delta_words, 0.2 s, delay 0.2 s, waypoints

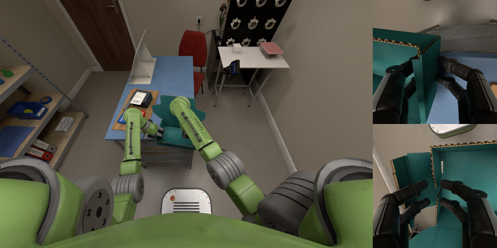R 42 660 347, 27 96 -6, -94 28 18, 19, tips 18 -18 145, 18 17 145, -18 16 145, -18 -16 145. L -176 713 369, 30 95 9, -95 29 14, 8, tips 18 11 145, 18 -13 145, -18 -15 145, -18 9 145. Base. Head 0 57. Camera 1575, 0 84 54, 100 0 0

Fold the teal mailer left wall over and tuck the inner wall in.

R right 2 down 30 tipaway 1 open 6t500497502i500504502m500505502r500495502 L near 1 tipaway 0 close 4t500499499i500503499m500504499r499500500 B500500500 E498500
